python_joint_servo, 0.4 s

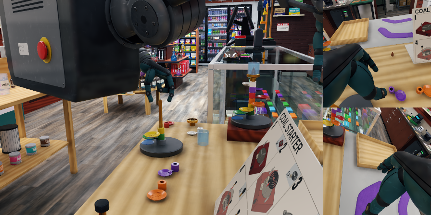R joints 18 138 -27 136 100 -25 35, 404 -399 339, 0 0 -100, 100 0 0, 96, tips 15 -12 123, 21 106 124, 4 106 125, -13 107 122. L joints 81 64 -96 139 76 -41 39, 323 54 232, -30 -28 -91, -69 72 1, 28, tips 15 -17 124, 15 -77 125, 7 -44 74, -10 -40 66. Torso joints 421. Base. Camera -326 -595 437, 69 68 -25, 70 -71 -2
right.servo_j([0.308, 2.403, -0.476, 2.365, 1.741, -0.433, 0.618])
right.gripper.move(0.096)
right.move_thumb(0.015, -0.012, 0.123)
right.move_index(0.021, 0.106, 0.124)
right.move_middle(0.004, 0.106, 0.125)
right.move_ring(-0.013, 0.107, 0.122)
left.servo_j([1.420, 1.117, -1.669, 2.434, 1.330, -0.718, 0.681])
left.gripper.move(0.028)
left.move_thumb(0.015, -0.017, 0.124)
left.move_index(0.015, -0.077, 0.125)
left.move_middle(0.007, -0.044, 0.074)
left.move_ring(-0.010, -0.040, 0.066)
torso.move(0.421)
base.move(0.000, 0.000, 0.000)

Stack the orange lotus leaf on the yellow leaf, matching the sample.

right.servo_j([0.311, 2.403, -0.478, 2.365, 1.744, -0.434, 0.615])
left.servo_j([1.270, 0.889, -1.769, 2.393, 1.023, -0.679, 0.796])
left.gripper.move(0.027)
left.move_index(0.014, -0.076, 0.125)
left.move_middle(0.007, -0.043, 0.073)
